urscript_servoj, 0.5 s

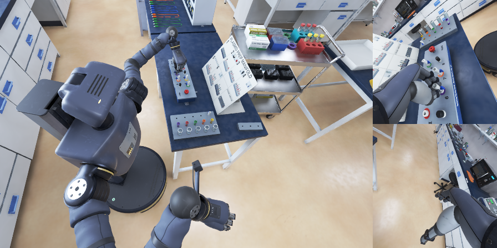R joints 105 53 -70 119 79 -98 62, 484 -202 1034, 0 0 -100, 100 0 0, 96, tips 15 -12 123, 21 106 124, 4 106 125, -13 107 122, -28 104 102. L joints -48 55 85 94 106 -110 -66, 210 593 881, 0 0 -100, -68 74 0, 0, tips 15 -38 123, 25 -56 126, 6 -46 123, -10 -43 56, -22 -42 51. Torso joints 543. Base. Camera 349 -263 1663, -1 51 -86, 98 17 9
servoj([1.8249, 0.9314, -1.2252, 2.0698, 1.3797, -1.7031, 1.0865]) # right
rq_move(0) # right
set_thumb([0.015, -0.012, 0.123]) # right
set_index([0.021, 0.106, 0.124]) # right
set_middle([0.004, 0.106, 0.125]) # right
set_ring([-0.013, 0.107, 0.122]) # right
set_little([-0.028, 0.104, 0.102]) # right
servoj([-0.8365, 0.9557, 1.4798, 1.6458, 1.8493, -1.9233, -1.1546]) # left
rq_move(255) # left
set_thumb([0.015, -0.038, 0.123]) # left
set_index([0.025, -0.056, 0.126]) # left
set_middle([0.006, -0.046, 0.123]) # left
set_ring([-0.010, -0.043, 0.056]) # left
set_little([-0.022, -0.042, 0.051]) # left
set_torso([0.543])
set_base([0.000, 0.000, 0.0000])

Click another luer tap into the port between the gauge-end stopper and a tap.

servoj([1.8257, 0.9306, -1.2249, 2.0686, 1.3803, -1.7037, 1.0861]) # right
servoj([-0.8357, 0.9587, 1.4820, 1.6524, 1.8499, -1.9260, -1.1400]) # left
set_thumb([0.017, -0.052, 0.118]) # left
set_index([0.022, -0.047, 0.122]) # left
set_middle([0.005, -0.043, 0.121]) # left
set_little([-0.021, -0.042, 0.051]) # left
set_base([0.000, 0.000, -0.0001])
